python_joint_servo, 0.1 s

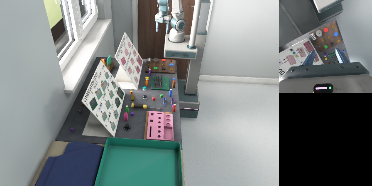R joints -29 10 49 99 -8 74 -173, 195 410 311, 0 1 -100, -95 31 0, 69. Torso joints 469. Base. Camera 159 2096 1005, 10 -78 -61, -99 -12 0
arm.servo_j([-0.504, 0.172, 0.849, 1.725, -0.131, 1.297, -3.012])
arm.gripper.move(0.069)
torso.move(0.469)
base.move(0.000, 0.000, 0.000)

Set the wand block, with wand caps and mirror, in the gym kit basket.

arm.servo_j([-0.503, 0.175, 0.847, 1.723, -0.132, 1.297, -3.016])
base.move(0.014, 0.000, 0.020)
